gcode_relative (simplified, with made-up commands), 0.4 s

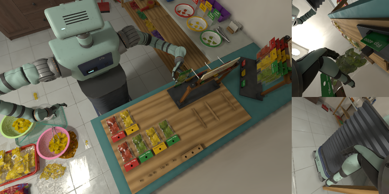R 63 -378 696, 1 0 -100, -50 87 -1, 81, tips 13 -10 103, 18 89 104, 3 90 105. L 371 448 930, 100 -3 -7, 3 100 0, 77, tips 14 7 104, 18 -84 105, 3 -80 106. Base. Camera 663 -43 1749, -33 24 -91, 51 86 4

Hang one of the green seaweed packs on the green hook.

T2 G91 G1 X6.4 Y11.7 Z2.5 A-0.1 B-2.9 C1.1 S61.5
